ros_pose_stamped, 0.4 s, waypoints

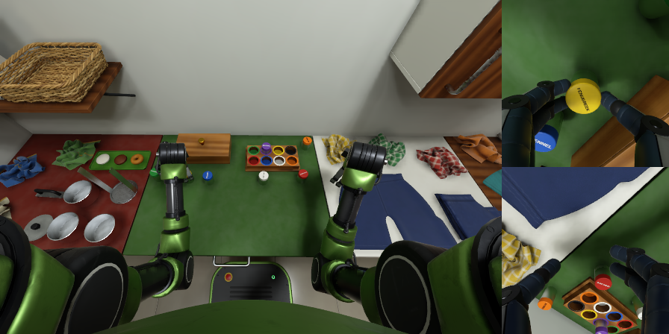R 461 -339 952, 10 0 -99, -76 64 -8, 59, tips 0 -39 146, 12 37 147, -12 37 147. L 519 283 860, 0 0 -100, 86 50 1, 33, tips 0 25 145, 12 -25 147, -12 -26 147. Base. Head 0 57. Camera 102 0 1565, 54 0 -84, 0 -100 0
right_pose: {position: {x: 0.4606, y: -0.3387, z: 0.9522}, orientation: {x: -0.423, y: 0.904, z: -0.022, w: 0.046}}
right_gripper: {position: 0.0590}
right_thumb: {thumb_x: 0.0000, thumb_y: -0.0390, thumb_z: 0.1460}
right_index: {index_x: 0.0115, index_y: 0.0372, index_z: 0.1467}
right_middle: {middle_x: -0.0115, middle_y: 0.0370, middle_z: 0.1468}
left_pose: {position: {x: 0.5188, y: 0.2826, z: 0.8603}, orientation: {x: 0.498, y: 0.867, z: 0.002, w: 0.001}}
left_gripper: {position: 0.0330}
left_thumb: {thumb_x: 0.0000, thumb_y: 0.0246, thumb_z: 0.1448}
left_index: {index_x: 0.0115, index_y: -0.0252, index_z: 0.1467}
left_middle: {middle_x: -0.0115, middle_y: -0.0259, middle_z: 0.1468}
base: {forward: 0.0000, left: 0.0000, turn_left: 0.000}
head: {pan: 0.001, tilt: 1.002}

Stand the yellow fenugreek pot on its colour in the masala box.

right_pose: {position: {x: 0.4606, y: -0.3386, z: 0.9522}, orientation: {x: -0.423, y: 0.904, z: -0.022, w: 0.046}}
right_gripper: {position: 0.0597}
right_thumb: {thumb_x: 0.0000, thumb_y: -0.0388, thumb_z: 0.1460}
right_index: {index_x: 0.0115, index_y: 0.0368, index_z: 0.1464}
right_middle: {middle_x: -0.0115, middle_y: 0.0371, middle_z: 0.1468}
left_pose: {position: {x: 0.5189, y: 0.2826, z: 0.9010}, orientation: {x: 0.498, y: 0.867, z: 0.003, w: 0.002}}
left_gripper: {position: 0.0186}
left_thumb: {thumb_x: 0.0000, thumb_y: 0.0122, thumb_z: 0.1409}
left_index: {index_x: 0.0115, index_y: -0.0135, index_z: 0.1438}
left_middle: {middle_x: -0.0115, middle_y: -0.0141, middle_z: 0.1439}
